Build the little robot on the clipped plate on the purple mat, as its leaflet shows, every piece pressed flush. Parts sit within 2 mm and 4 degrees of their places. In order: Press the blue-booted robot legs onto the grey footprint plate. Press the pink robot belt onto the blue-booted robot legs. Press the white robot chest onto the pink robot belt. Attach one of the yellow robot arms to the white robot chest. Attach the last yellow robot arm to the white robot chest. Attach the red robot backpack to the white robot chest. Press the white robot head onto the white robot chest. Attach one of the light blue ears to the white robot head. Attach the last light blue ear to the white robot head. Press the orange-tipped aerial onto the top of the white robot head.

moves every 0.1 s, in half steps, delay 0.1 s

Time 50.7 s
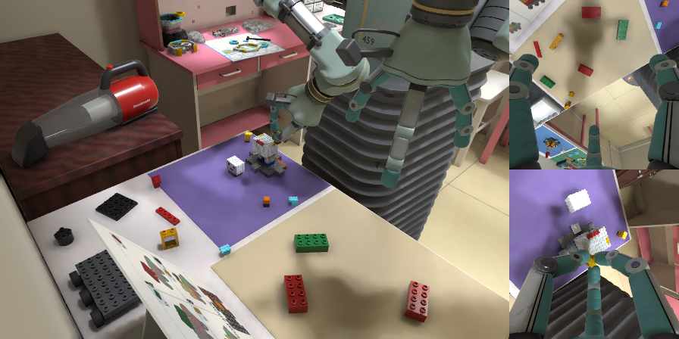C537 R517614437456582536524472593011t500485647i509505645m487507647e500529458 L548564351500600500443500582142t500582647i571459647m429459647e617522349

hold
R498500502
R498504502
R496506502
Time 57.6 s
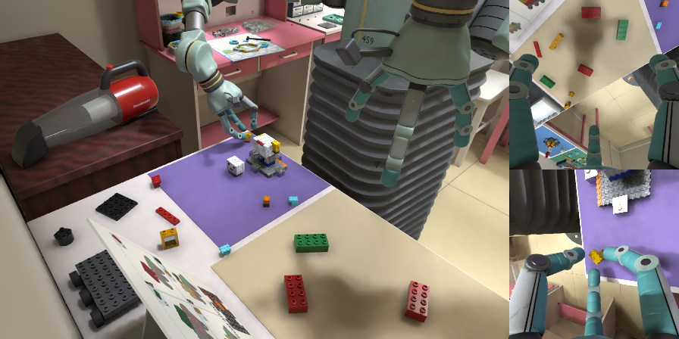C537 R497634471553585501415553499028t500478646i519511647m481511647e469557536 L548564351500600500443500582142t500582647i571459647m429459647e617522349

hold
hold
hold
Rt500504500i496497500m504498500
Rt500505500i495497500m505497500
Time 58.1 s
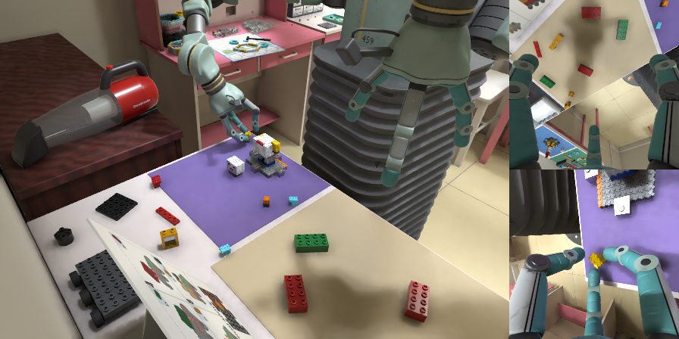C537 R498635471553585501415553499028t500478646i519511647m481511647e469558535 L548564351500600500443500582142t500582647i571459647m429459647e617522349

hold
Rt500505500i495497499m505498499
Rt500502499i497498498
Rt500502499i495497498m505498498
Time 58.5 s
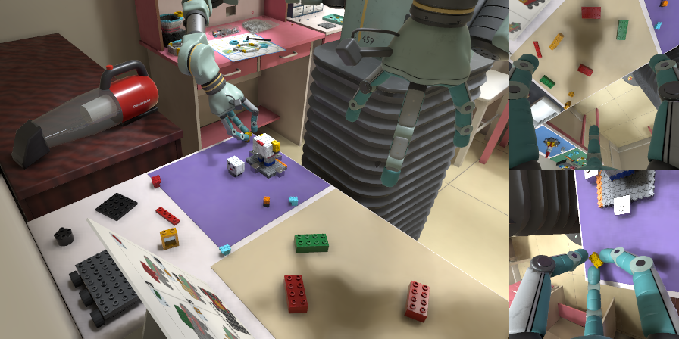C537 R498635471553585501415553499017t500483646i514508647m486508647e469558535 L548564351500600500443500582142t500582647i571459647m429459647e617522349

Rt500502499m505497498
hold
hold
hold
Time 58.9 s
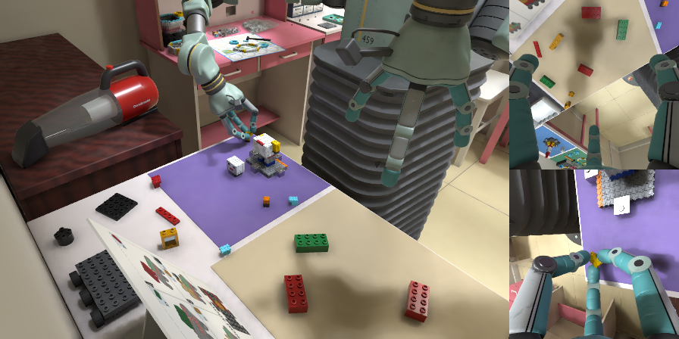C537 R498635471553585501415553499012t500486645i513506646m487506646e469558535 L548564351500600500443500582142t500582647i571459647m429459647e617522349

hold
hold
R502482498
R503464490500504502500
R507444477501524504500
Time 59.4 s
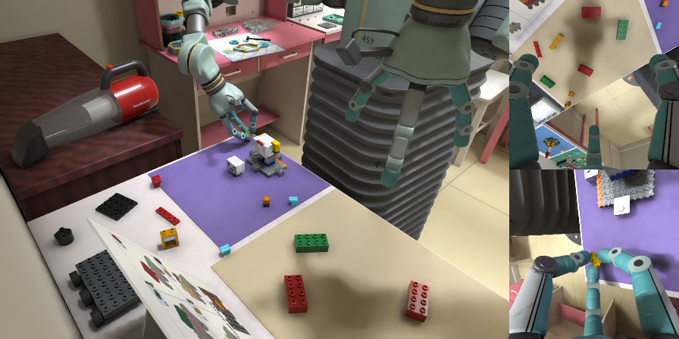C537 R498635471553585501415553499012t500486645i513506646m487506646e469558535 L548564351500600500443500582142t500582647i571459647m429459647e617522349

R514434466501546504500
R517430460498562502500
R521432455498568500500
R520438453498568496500
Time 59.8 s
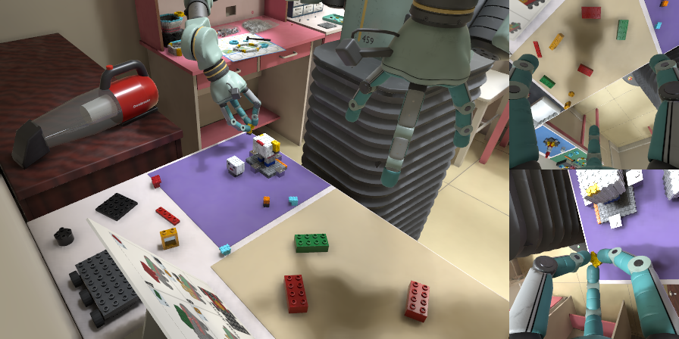C537 R500624464549586487417551521012t500486645i513506646m487506646e469553541 L548564351500600500443500582142t500582647i571459647m429459647e617522349

R522444449497568492500
R521454447497556492500
R524464449497540492500
R519482459498522496500
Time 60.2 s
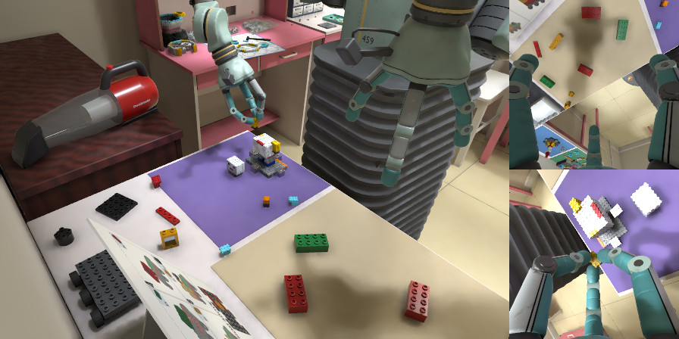C537 R503614454544584468432554550012t500486645i513506646m487506646e470553542 L548564351500600500443500582142t500582647i571459647m429459647e617522349

R511498474
R505506489e496500486
hold
R502500502
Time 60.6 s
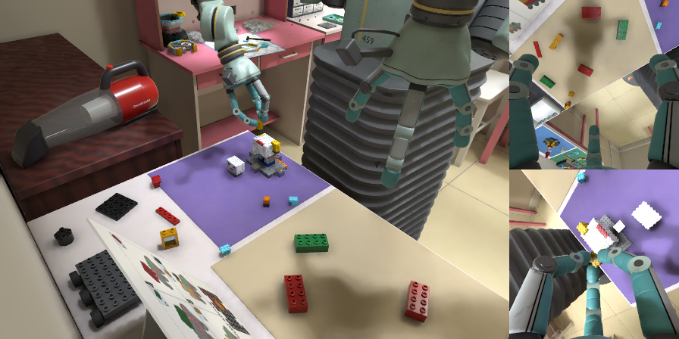C537 R505614450542583465436555554012t500486645i513506646m487506646e469552539 L548564351500600500443500582142t500582647i571459647m429459647e617522349

hold
hold
R500502502500502498500
R500506500500504498500
R500508500
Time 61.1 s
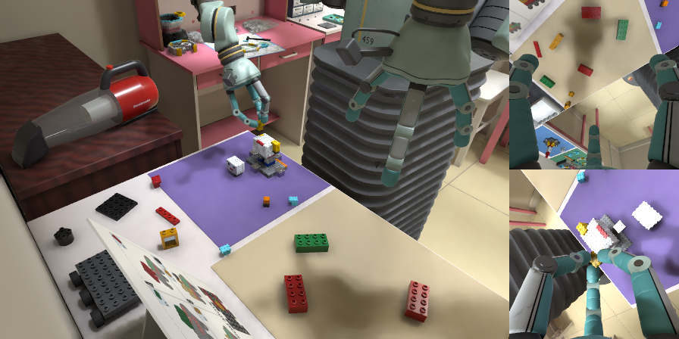C537 R505614450543583464437556554012t500486645i513506646m487506646e469553539 L548564351500600500443500582142t500582647i571459647m429459647e617522349

R500508502
R500506502
R500506502
hold
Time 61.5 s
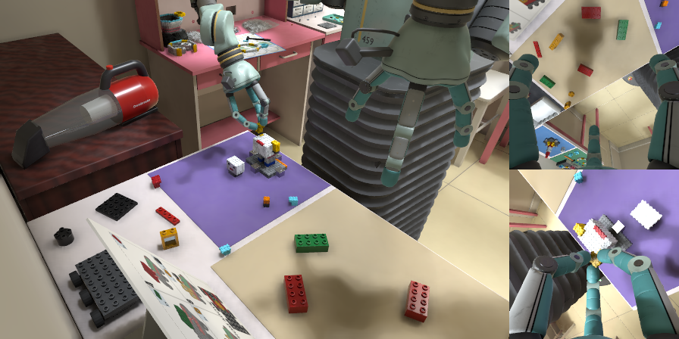C537 R505616450543583464438556555012t500486645i513506646m487506646e469554539 L548564351500600500443500582142t500582647i571459647m429459647e617522349

hold
hold
R502504502
R502510502
R502516502
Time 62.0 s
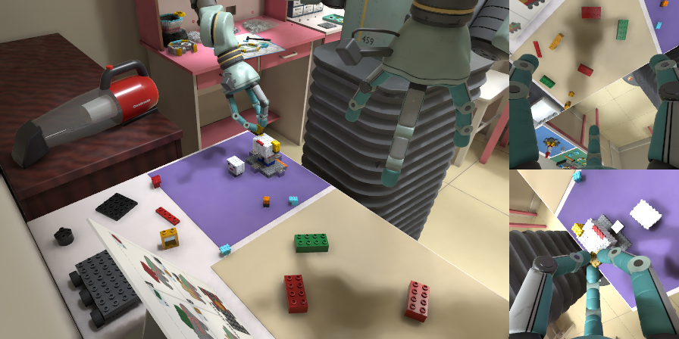C537 R505617450543583464438556555012t500486645i513506646m487506646e469554539 L548564351500600500443500582142t500582647i571459647m429459647e617522349

R502518502
R502516502
R502512502m504500499
hold
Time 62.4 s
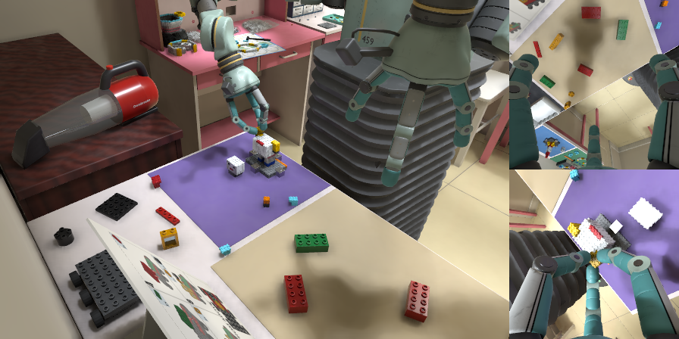C537 R505620450543583463438556555012t500486645i513505646m487505646e469556539 L548564351500600500443500582142t500582647i571459647m429459647e617522349

R502504502
hold
hold
R502508500t500504498i491497496m508498496
R502516500t500510495i484494491m515494491
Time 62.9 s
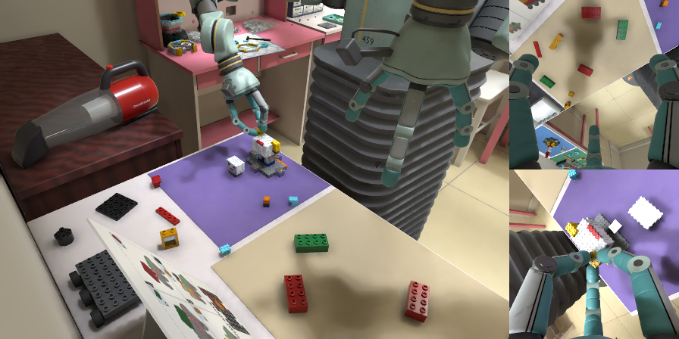C537 R505620450543583463438556555012t500486645i513505646m487505646e469556539 L548564351500600500443500582142t500582647i571459647m429459647e617522349

R502522500t500514493i479491487m521491487
R502526502t500514493i478491486m522490486
R504526501t500515492i477491486m525490484
R506526501t500516491i477491485m526490483
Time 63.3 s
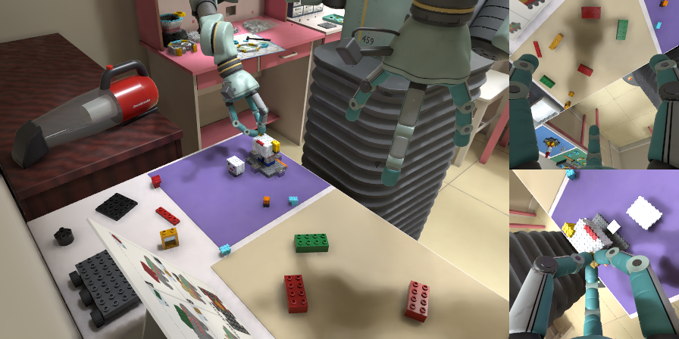C537 R505622450542582463438557554008t500488644i511502643m487503645e469558539 L548564352500600500443500582142t500582647i571459647m429459647e617522349

Ri477491485
Rm527490482
Rt500518490i476491484m527490481
Rt500519489i475490483m529489480
Ri474490482
